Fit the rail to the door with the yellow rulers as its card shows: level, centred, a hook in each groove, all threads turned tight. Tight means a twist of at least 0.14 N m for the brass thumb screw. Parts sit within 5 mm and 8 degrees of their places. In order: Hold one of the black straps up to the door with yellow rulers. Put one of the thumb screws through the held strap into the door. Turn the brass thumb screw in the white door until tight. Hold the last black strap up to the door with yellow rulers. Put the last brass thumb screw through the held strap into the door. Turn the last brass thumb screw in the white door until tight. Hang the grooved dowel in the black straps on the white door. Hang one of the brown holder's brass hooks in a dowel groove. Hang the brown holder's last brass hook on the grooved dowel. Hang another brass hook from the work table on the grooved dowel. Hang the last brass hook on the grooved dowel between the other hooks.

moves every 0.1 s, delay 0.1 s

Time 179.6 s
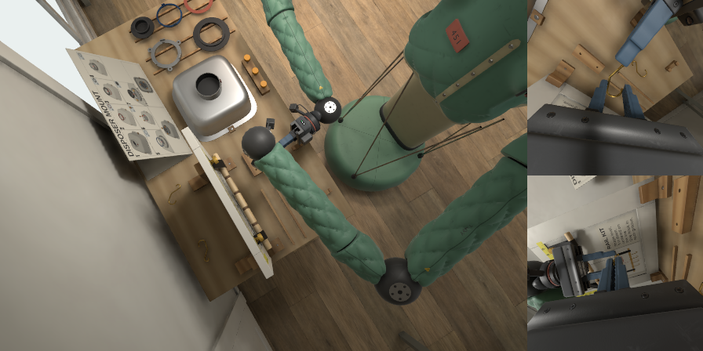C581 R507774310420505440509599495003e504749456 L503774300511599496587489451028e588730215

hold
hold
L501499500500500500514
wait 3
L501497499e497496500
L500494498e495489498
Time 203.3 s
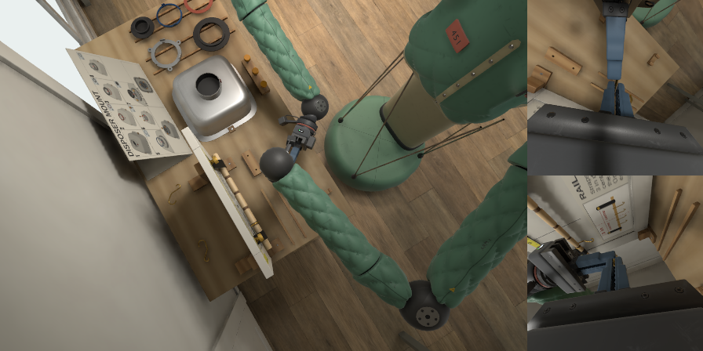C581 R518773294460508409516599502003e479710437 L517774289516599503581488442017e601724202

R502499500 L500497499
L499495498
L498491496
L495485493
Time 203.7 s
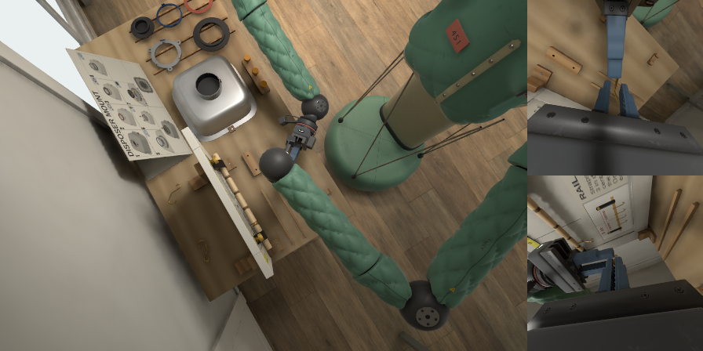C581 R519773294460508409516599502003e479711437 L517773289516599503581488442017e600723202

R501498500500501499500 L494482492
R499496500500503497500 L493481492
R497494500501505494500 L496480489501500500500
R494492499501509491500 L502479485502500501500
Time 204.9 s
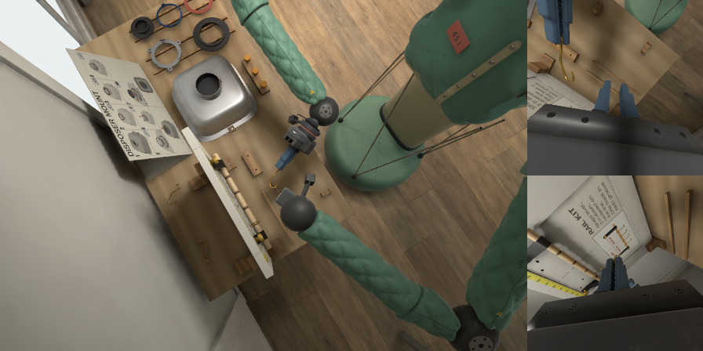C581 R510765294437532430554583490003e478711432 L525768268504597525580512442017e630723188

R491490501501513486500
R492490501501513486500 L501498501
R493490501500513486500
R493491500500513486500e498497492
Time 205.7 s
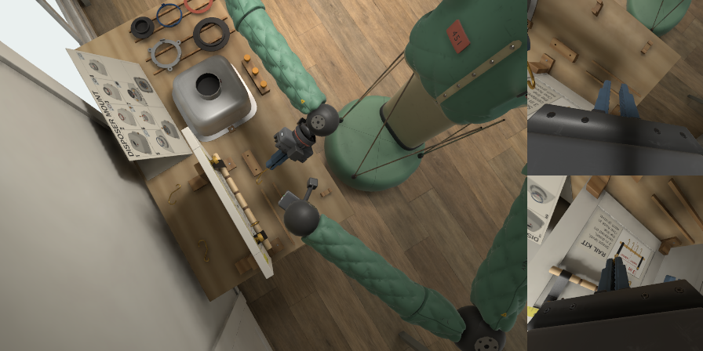C581 R503759294435561456576556466003e477710426 L525769268503596526580513442017e631723187

R493490501501513486500
R494490501501513486500e498498493
R494490500500513486500e498497493
R494490500500513486500
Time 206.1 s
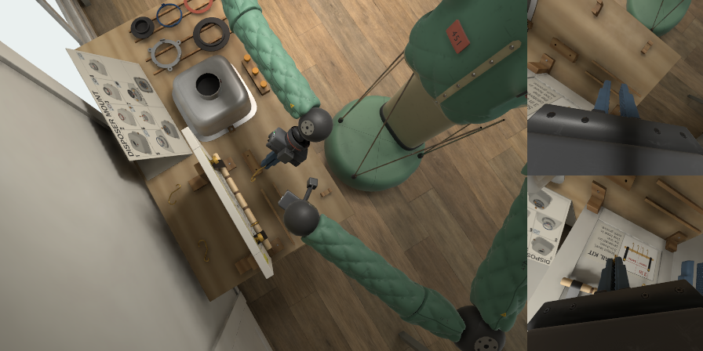C581 R499755294442575468578540451003e477709424 L525769268503596526580513442017e631723187

R494489501500513486500
R495489501500513486500
R495490501501513485500
R495490500501513485500
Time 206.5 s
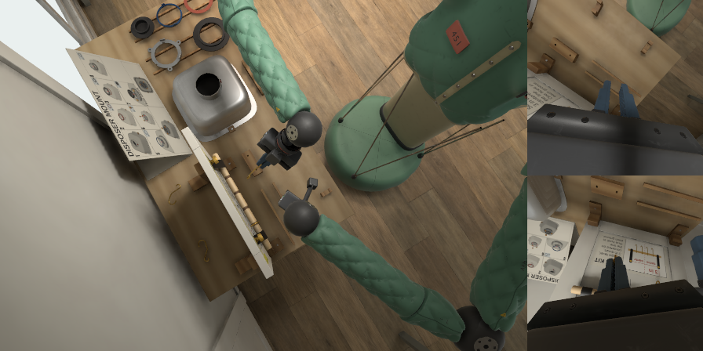C581 R497752294452585477574526438003e477709423 L525769268503596526580513442017e631723187

R495489500500513486500
R495489499500513486500
R496489500501512486500
R496489500501512486500e500501494
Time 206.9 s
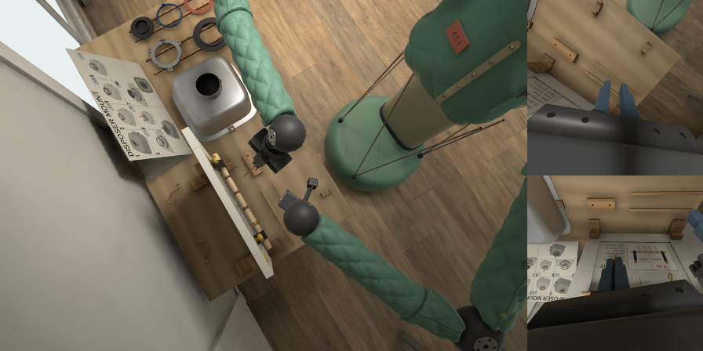C581 R495748293468594486565511425003e477711421 L525769268503596526580513442017e631723187

R492491498500511488500e500500494
R487494494500509491500
R484498492500506494500
R485499492
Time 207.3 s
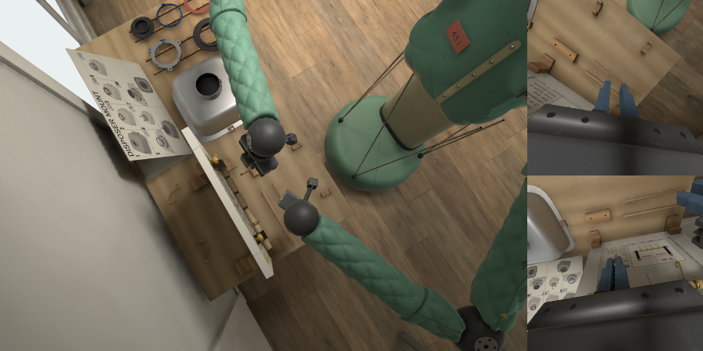C581 R490745291484598491553501415003e477711418 L525769268503596526580513442017e631723187

R490500494
hold
R500499500
hold
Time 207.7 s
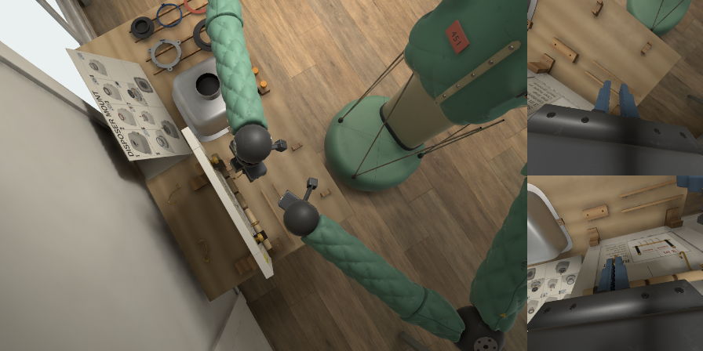C581 R486745289485598491552500414003e477711417 L525769268503596526580513442017e631723187

hold
hold
R500499501
L500499502
R500499502
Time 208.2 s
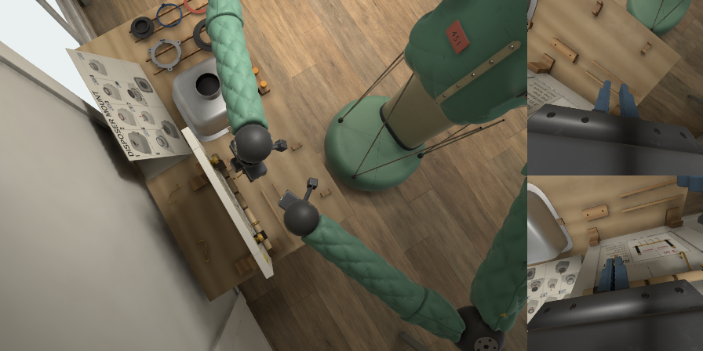C581 R486745289485598491552500414003e477711417 L525769268503596526580513442017e631723187

hold
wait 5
R501498501
hold
R500495500
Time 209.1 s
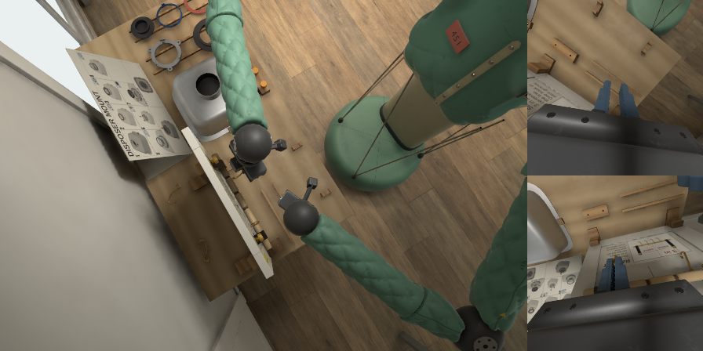C581 R486745289485598491552500414003e477711418 L525769268503596526580513442017e630723188

R497490497
R494485495
R493484495
R492485496
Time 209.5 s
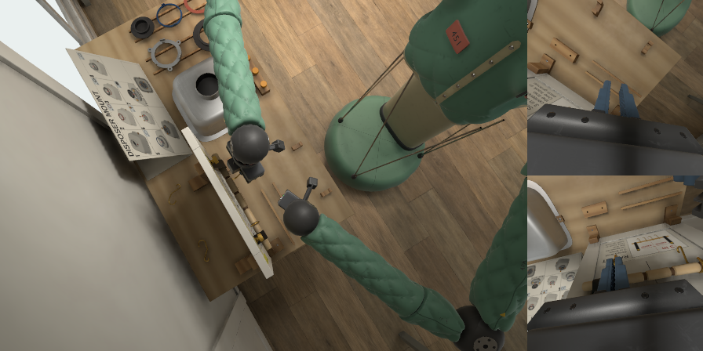C581 R484740287485598491552500415003e476709415 L525769268503596526580513442017e630723188

R493487497500501501500
R494489498
R496490498
R497490499
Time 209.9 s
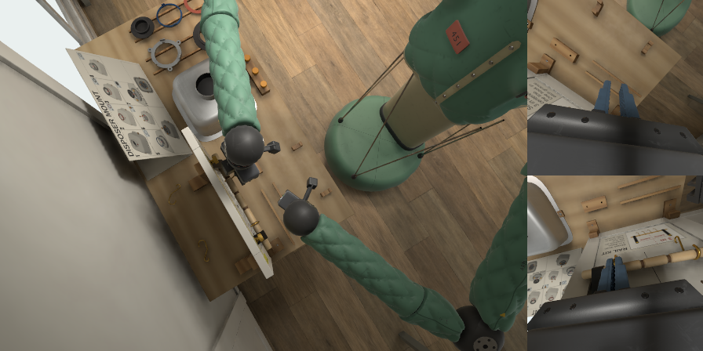C581 R481736286484598491551500414003e475706414 L525769268503596526580513442017e630723188

R499491500499500501500
R501492501498500503500
R504493502496500506500
R506495504494500510500
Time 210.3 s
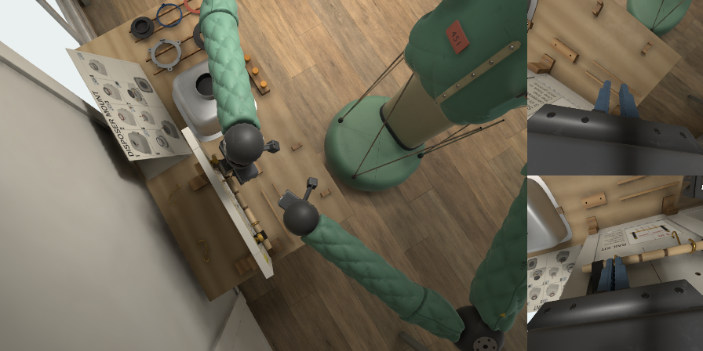C581 R480733286481598489551500414003e475705414 L525769268503596526580513442017e630723188

R507498505493500512500e500500511
R507500505492500514500
R506501504491500515500
R506504504490500516500
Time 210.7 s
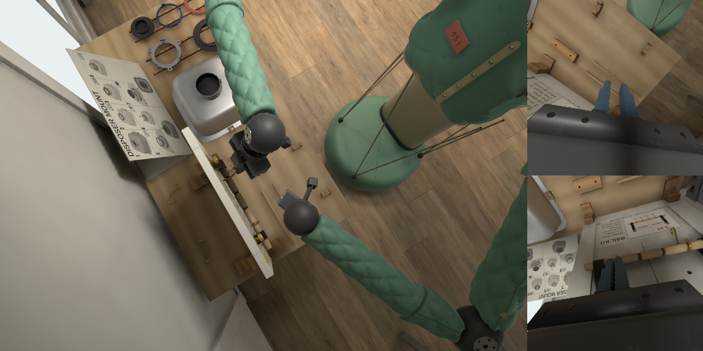C581 R483733287461589477551500414003e475706420 L525769268503596526580513442017e630723188

R505505504490500516500
R504506503490500517500
R503506502490500517500
R504507502490500516500e504511510
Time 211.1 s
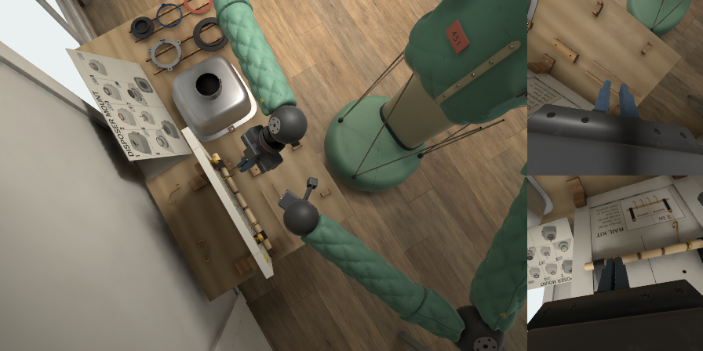C581 R485736288444576467551500414003e477709424 L525769268503596526580513442017e630723188

R503506502490500516500
R503506502491500516500
R502507501491500517500
R501507501490500517500
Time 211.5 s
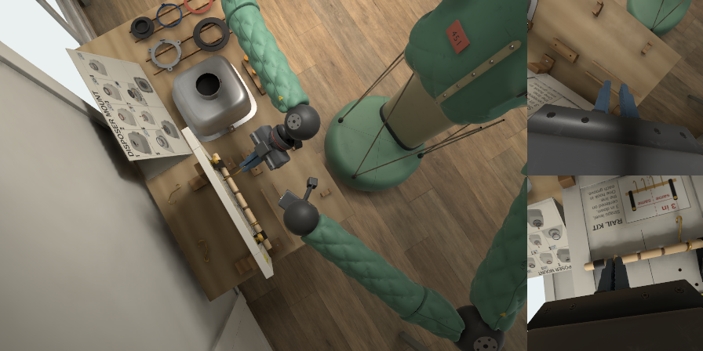C581 R485739289428555458551500414003e479714428 L525769268503596526580513442017e630723188

R501507501490500517500
R500507501490500517500e506515504
R500507500490500517500e506515502
R500506500490500516500e506515502
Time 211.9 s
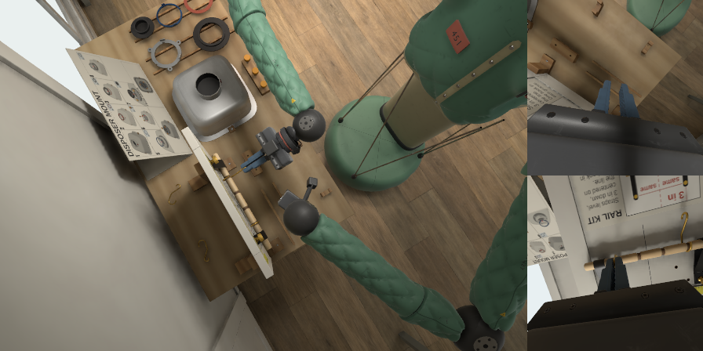C581 R485743289418529451551500414003e482721431 L525769268503596526580513442017e630723188

R499507500490500516500e507516500
R498506499490500517500e506515499
R499507499490500517500e506515497
R498505499490500517500
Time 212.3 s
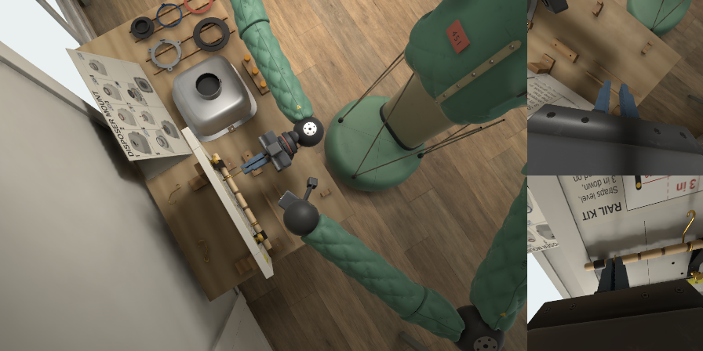C581 R484746288414502449551500414003e484728431 L525769268503596526580513442017e630723188

R497505498491500517500
R497505498491500517500
R497504498490500516500e503510489
R496505498490499516500e502508487
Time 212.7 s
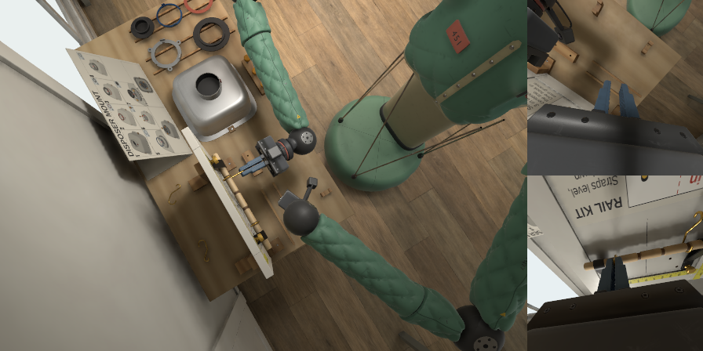C581 R483749287418471451551500414003e487735429 L525769268503596526580513442017e630723188

R495504498490500517500e502508485 L501498501
R495504498490500517500e503510483
R495503497490500516500e503509481
R495504497490500516500e503509479
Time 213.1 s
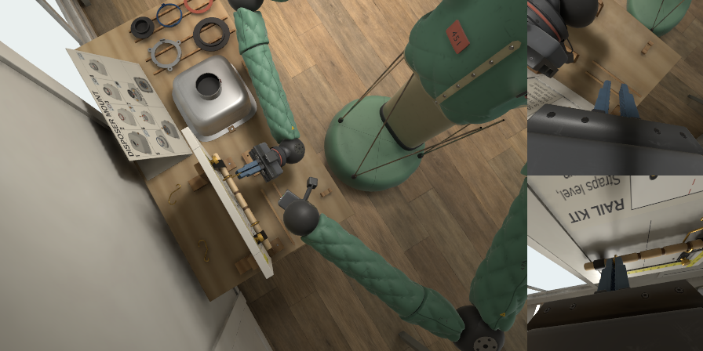C581 R481751286427448456551500414003e488737425 L525769268503596526580513442017e630723188

R495504497491500516500e503508477
R496503498493500513500
R498500499496500507500
hold
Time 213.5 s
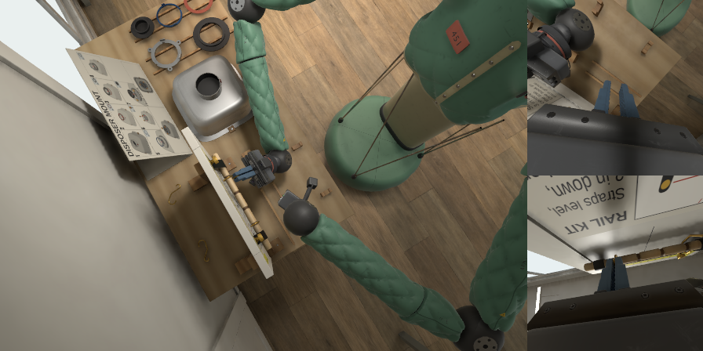C581 R478753284440429464551500414003e489740417 L525769268503596526580513442017e630723188

hold
hold
hold
R501499501500500500519 L500499501
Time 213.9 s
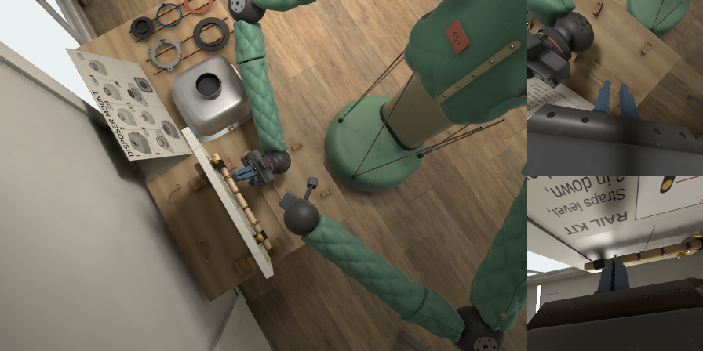C581 R478753284440429464551500414003e489740417 L525769268503596526580513442017e630723188

hold
hold
hold
hold
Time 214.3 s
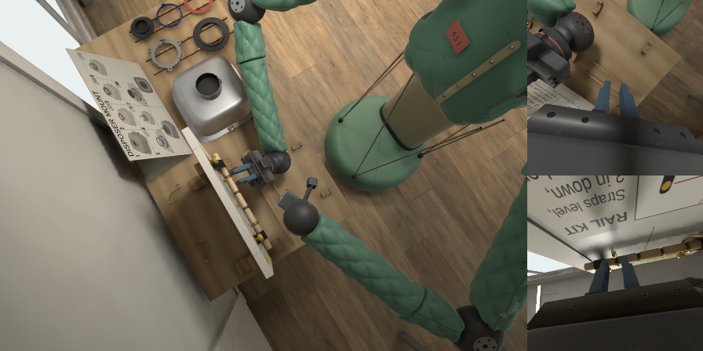C581 R479753284440429464551500414022e489740417 L525769268503596526580513442017e630723188

R503500503
R506502505
R511504507
R511503507
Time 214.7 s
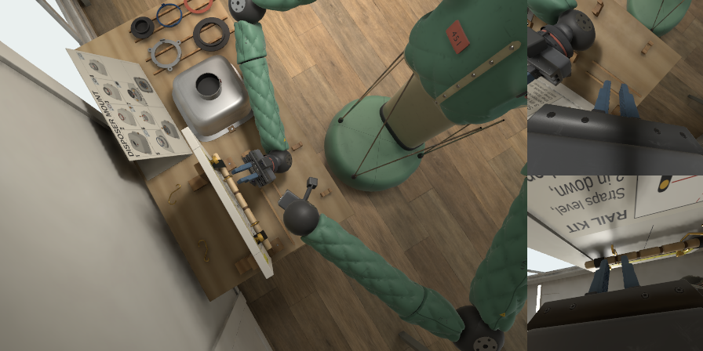C581 R480754285440429464551500414022e489740418 L525769268503596526580513442017e630723188

hold
R502499502
hold
hold
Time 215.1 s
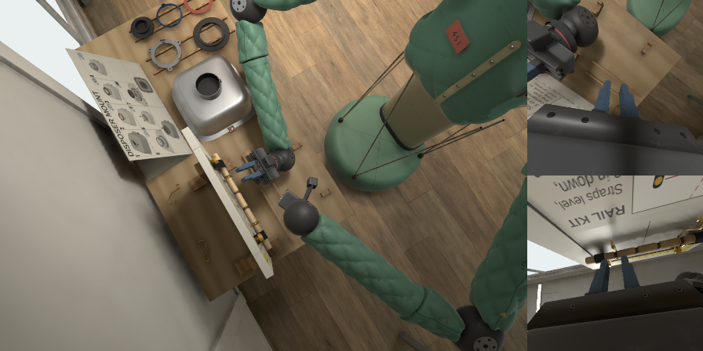C581 R482755287440429464551500414022e490742419 L525769268503596526580513442017e630723188

hold
R501499502
R506502504
R511503507500500500528e502503499
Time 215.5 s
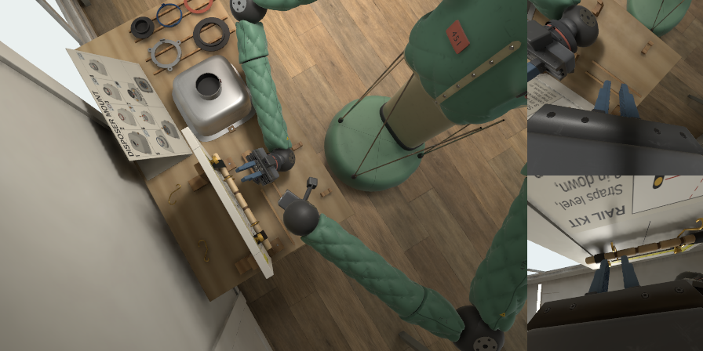C581 R483756287440429464551500414022e490742419 L525769268503596526580513442017e630723188

R509497508501500498500e499499503 L500497504500499502500
R503488508504500496500e496492509 L499495509500498505500
R495474508508499493500e491481520 L499493515500497509500
R490461508510498490500e488471527 L497491521501495513500
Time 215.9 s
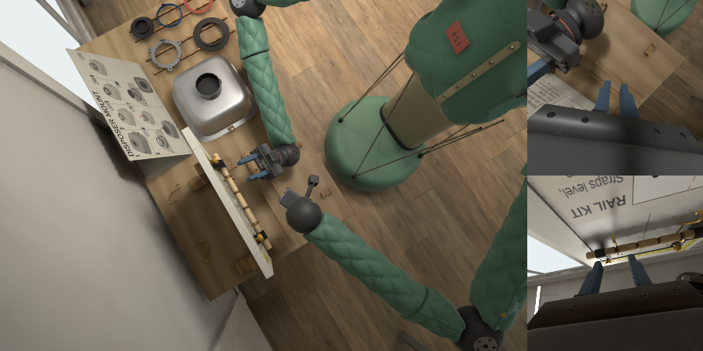C581 R485753290437433461551502414050e490741422 L524768270498596526581517443017e631723188

R487453510512498488500e487465532 L497490526501495516500
R487452510513498488500e488462532 L496488526501494517500
R486451510514498487500e488458532 L496487526501494517500
R487452510514498487500e490458530 L496488526501494517500
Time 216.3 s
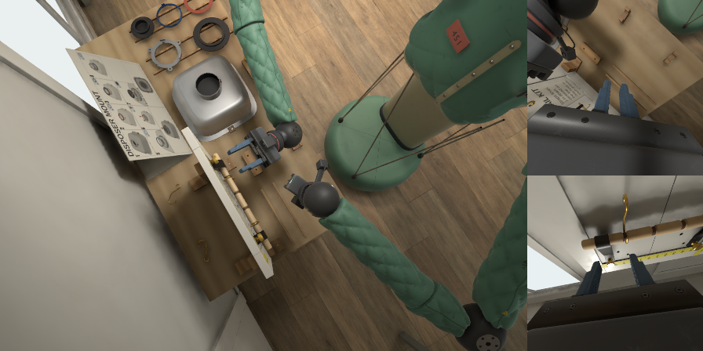C581 R479735293428454448555508417050e485726436 L523763280474593526579536450017e634726188

R487452510514498487500e492457528 L496488526501494517500
R487451510514498487500e492452527 L497487527501494518500
R488452510514498487500e494452523 L497487525501495517500
R488453510514498487500e496452522 L498488523501495515500
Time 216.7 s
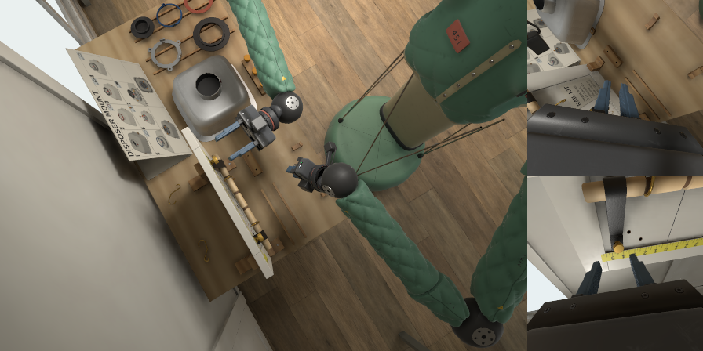C581 R473715298423479439559514420050e481707449 L521759291450583524571555457017e636732190

R487457508513497487500e498454519 L499490516501496511500
R485462506513496486500e499453518 L500494510501498507500
R483469503513496486500 L500496504
R480473500513495487500
